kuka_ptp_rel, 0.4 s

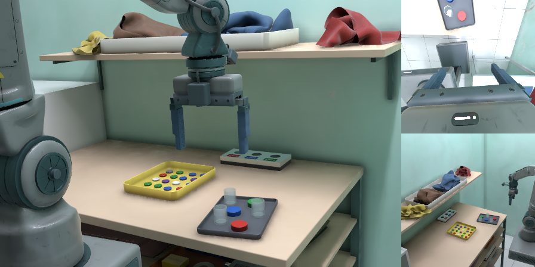R joints 3 -9 -41 130 -7 57 -40, 262 -230 234, 0 0 -100, 0 -100 0, 110. Torso joints 504. Base. Camera -462 -567 451, 87 43 -24, 43 -90 -6

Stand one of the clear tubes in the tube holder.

PTP_REL {A1 0.29, A2 -1.10, A3 0.04, A4 0.49, A5 -0.61, A6 0.14, A7 0.13}
SET_base({forward 53.9, left -2.5, turn_left -5.48})
